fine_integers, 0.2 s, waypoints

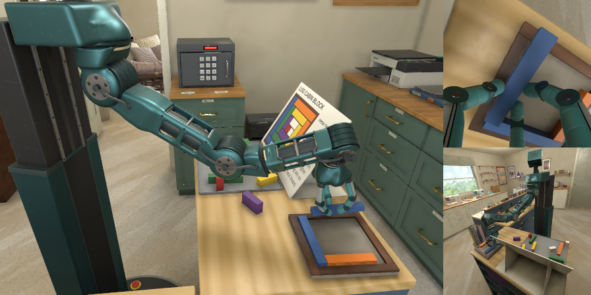R 657 44 64, 19 -3 -98, 23 -97 8, 25, tips 0 -28 153, 16 9 152, -15 9 152. Base. Camera 476 -660 589, -16 87 -46, 98 18 0
65680,4368,6450,30467,3726,2920,2518,0,-2757,15251,1551,895,15190,-1488,859,15225,0,0,0

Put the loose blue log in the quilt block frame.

65285,3538,6022,31589,4164,1603,1029,0,-2247,15073,1434,486,15039,-1389,460,15125,-3,0,0
